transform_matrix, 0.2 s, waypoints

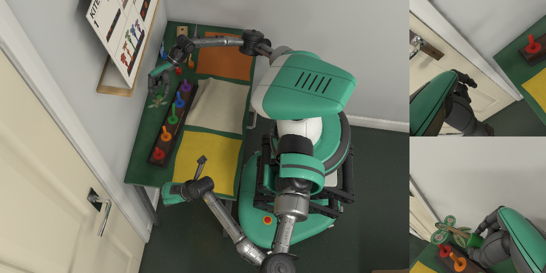R 599 -99 967, -8 72 -69, 99 12 1, 13, tips 15 27 124, 15 65 126, 7 44 67, -10 41 60, -21 41 54. L 476 278 914, 1 1 -100, -100 6 -1, 57, tips 15 2 125, 15 -96 126, 6 -44 74, -10 -40 66, -22 -39 59. Base. Camera 278 706 2293, 8 -44 -89, -99 -14 -2
right matrix: -0.091 0.992 -0.082 0.599 0.685 0.122 0.718 -0.099 0.723 0.009 -0.691 0.967; gripper: 0.013; thumb: 0.015 0.027 0.124; index: 0.015 0.065 0.126; middle: 0.007 0.044 0.067; ring: -0.010 0.041 0.060; little: -0.021 0.041 0.054
left matrix: -0.056 -0.998 0.005 0.476 -0.998 0.056 0.008 0.278 -0.009 -0.005 -1.000 0.914; gripper: 0.057; thumb: 0.015 0.002 0.125; index: 0.015 -0.096 0.126; middle: 0.006 -0.044 0.074; ring: -0.010 -0.040 0.066; little: -0.022 -0.039 0.059
base: 0.000 0.000 0.000

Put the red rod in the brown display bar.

right matrix: -0.070 0.993 -0.100 0.582 0.603 0.122 0.789 -0.097 0.795 -0.005 -0.607 0.967; gripper: 0.000; thumb: 0.015 0.032 0.123; index: 0.016 0.060 0.124; middle: 0.006 0.044 0.067
left index: 0.015 -0.097 0.125; ring: -0.010 -0.040 0.067
